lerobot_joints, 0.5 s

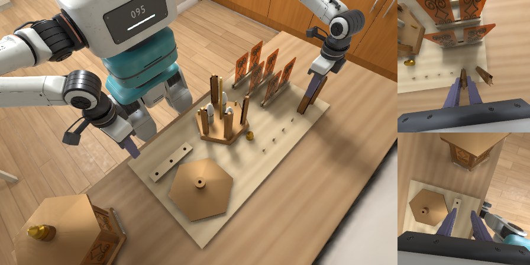R joints 132 58 -127 122 -72 79 136, 372 -260 213, 0 0 -100, -98 -18 0, 44. L joints 96 39 -105 55 101 -83 18, 595 362 141, 0 0 -100, -5 100 0, 20. Torso joints 367. Base. Camera 763 -265 781, -43 29 -85, 66 75 -8
{"right_j1.pos": 131.6, "right_j2.pos": 57.8, "right_j3.pos": -126.5, "right_j4.pos": 122.5, "right_j5.pos": -72.1, "right_j6.pos": 79.4, "right_j7.pos": 135.6, "right_grip.pos": 34, "left_j1.pos": 95.9, "left_j2.pos": 38.9, "left_j3.pos": -105.5, "left_j4.pos": 55.3, "left_j5.pos": 100.6, "left_j6.pos": -83.1, "left_j7.pos": 18.1, "left_grip.pos": 15, "t1.pos": 367.2, "forward.pos": 0.0, "left.pos": 0.0, "turn_left.pos": 0.0}

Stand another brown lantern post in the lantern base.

{"right_j1.pos": 131.7, "right_j2.pos": 57.8, "right_j3.pos": -126.5, "right_j4.pos": 122.5, "right_j5.pos": -72.0, "right_j6.pos": 79.6, "right_j7.pos": 135.6, "right_grip.pos": 34, "left_j1.pos": 102.4, "left_j2.pos": 39.1, "left_j3.pos": -106.3, "left_j4.pos": 56.8, "left_j5.pos": 102.6, "left_j6.pos": -88.4, "left_j7.pos": 19.1, "left_grip.pos": 8, "t1.pos": 366.3, "forward.pos": -0.1, "left.pos": 0.1, "turn_left.pos": 0.0}
